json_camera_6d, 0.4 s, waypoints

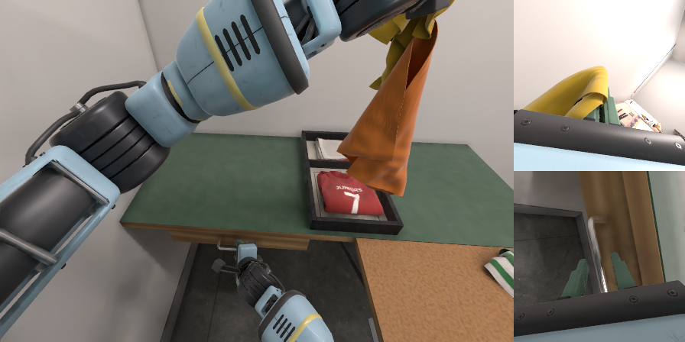R -58 251 745, -28 -8 96, 5 -100 -6, 37. L 258 -266 290, 78 -48 40, 56 24 -80, 4. Base. Head 5 42. Camera 1412, 0 -74 -67
{"right": {"position": [-0.058, 0.251, 0.745], "rotation": [-0.958, -0.032, -0.286, 0.052, -0.997, -0.063], "gripper": 0.037}, "left": {"position": [0.258, -0.266, 0.290], "rotation": [-0.290, -0.841, -0.457, 0.556, 0.240, -0.796], "gripper": 0.004}, "base": [0.000, 0.000, 0.000], "head": [0.088, 0.734]}

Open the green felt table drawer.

{"right": {"position": [-0.058, 0.251, 0.745], "rotation": [-0.957, -0.033, -0.287, 0.052, -0.997, -0.061], "gripper": 0.000}, "left": {"position": [0.258, -0.266, 0.290], "rotation": [-0.289, -0.841, -0.457, 0.557, 0.241, -0.795], "gripper": 0.000}, "base": [0.000, 0.000, 0.000], "head": [0.087, 0.732]}
